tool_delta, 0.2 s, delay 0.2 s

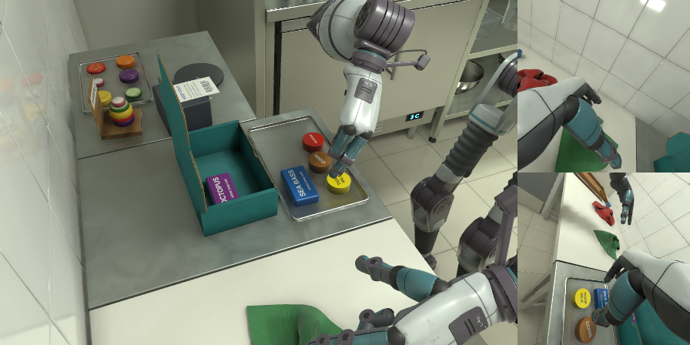R 151 574 625, -28 96 3, -23 -4 -97, 46, tips 21 12 153, 22 103 154, 9 55 93. L 102 502 265, -70 54 47, 55 -1 83, 83, tips 21 14 152, 22 -125 154, 8 -54 93. Base. Camera 670, -1 71 71, 100 1 0

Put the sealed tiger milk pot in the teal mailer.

R521495526502498492499t500500500i500500500m500500500 L500500500500500500501t500500500i500496498m500500501 B500500500
